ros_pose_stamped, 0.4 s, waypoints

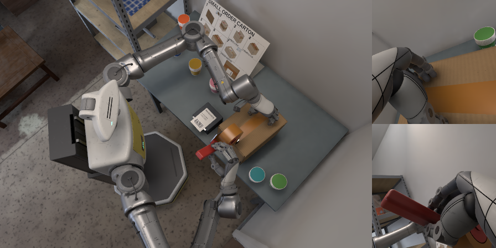R 418 -170 383, -39 92 -6, 71 34 62, 16, tips 15 31 134, 26 62 134, 8 65 135, -10 67 130. L 672 -47 219, 0 -2 -100, -80 60 -2, 77, tips 11 -4 134, 25 -98 135, 7 -98 135, -11 -98 131. Base. Camera 336 -388 1374, 0 32 -95, 97 -21 -7
right_pose: {position: {x: 0.4183, y: -0.1704, z: 0.3832}, orientation: {x: -0.180, y: -0.706, z: -0.545, w: 0.414}}
right_gripper: {position: 0.0165}
right_thumb: {thumb_x: 0.0153, thumb_y: 0.0307, thumb_z: 0.1337}
right_index: {index_x: 0.0261, index_y: 0.0617, index_z: 0.1344}
right_middle: {middle_x: 0.0077, middle_y: 0.0651, middle_z: 0.1353}
right_ring: {ring_x: -0.0099, ring_y: 0.0673, ring_z: 0.1304}
left_pose: {position: {x: 0.6724, y: -0.0469, z: 0.2189}, orientation: {x: 0.450, y: -0.893, z: 0.012, w: 0.005}}
left_gripper: {position: 0.0771}
left_thumb: {thumb_x: 0.0110, thumb_y: -0.0044, thumb_z: 0.1338}
left_index: {index_x: 0.0247, index_y: -0.0976, index_z: 0.1353}
left_middle: {middle_x: 0.0069, middle_y: -0.0979, middle_z: 0.1351}
left_ring: {ring_x: -0.0115, ring_y: -0.0980, ring_z: 0.1312}
base: {forward: 0.0000, left: 0.0000, turn_left: 0.000}

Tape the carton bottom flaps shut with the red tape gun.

right_pose: {position: {x: 0.3822, y: -0.1874, z: 0.3443}, orientation: {x: -0.102, y: -0.719, z: -0.596, w: 0.342}}
right_gripper: {position: 0.0016}
right_thumb: {thumb_x: 0.0074, thumb_y: 0.0628, thumb_z: 0.1216}
right_index: {index_x: 0.0227, index_y: 0.0499, index_z: 0.1304}
right_middle: {middle_x: 0.0069, middle_y: 0.0574, middle_z: 0.1319}
right_ring: {ring_x: -0.0106, ring_y: 0.0584, ring_z: 0.1270}
left_pose: {position: {x: 0.6731, y: -0.0462, z: 0.2098}, orientation: {x: 0.453, y: -0.891, z: 0.018, w: 0.000}}
left_gripper: {position: 0.0740}
left_thumb: {thumb_x: 0.0109, thumb_y: -0.0066, thumb_z: 0.1341}
left_index: {index_x: 0.0246, index_y: -0.0978, index_z: 0.1353}
left_middle: {middle_x: 0.0064, middle_y: -0.0973, middle_z: 0.1348}
left_ring: {ring_x: -0.0115, ring_y: -0.0981, ring_z: 0.1312}
base: {forward: -0.0003, left: 0.0000, turn_left: 0.000}
